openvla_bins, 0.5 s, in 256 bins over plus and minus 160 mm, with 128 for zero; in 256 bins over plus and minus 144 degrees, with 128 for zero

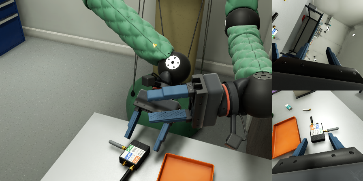R 16 126 712, -41 90 -18, -86 -31 41, 72. L 35 32 540, -99 11 1, -8 -65 -76, 60. Camera 552, 0 -81 -59

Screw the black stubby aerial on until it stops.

142 68 113 128 128 128 167 128 128 128 128 128 128 140
